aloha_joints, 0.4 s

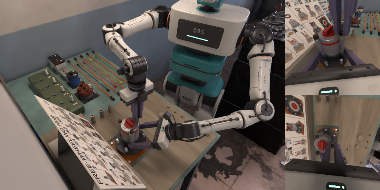R joints 88 20 -85 79 87 -94 -12, 523 -85 984, 0 0 -100, -94 33 0, 14. L joints 49 22 -63 76 93 -39 131, 559 -74 890, 24 -83 -50, -96 -27 0, 95. Torso joints 404. Base. Camera 964 209 1602, -62 -38 -68, -53 85 1
[0.849, 0.390, -1.102, 1.332, 1.619, -0.684, 2.280, 0.74, 1.541, 0.354, -1.480, 1.373, 1.527, -1.640, -0.215, 0.11, 0.404, 0.000, 0.000, 0.000]

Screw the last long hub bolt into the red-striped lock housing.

[0.852, 0.390, -1.105, 1.333, 1.614, -0.685, 2.287, 0.67, 1.529, 0.356, -1.457, 1.379, 1.511, -1.658, 0.633, 0.05, 0.403, 0.000, 0.000, 0.000]
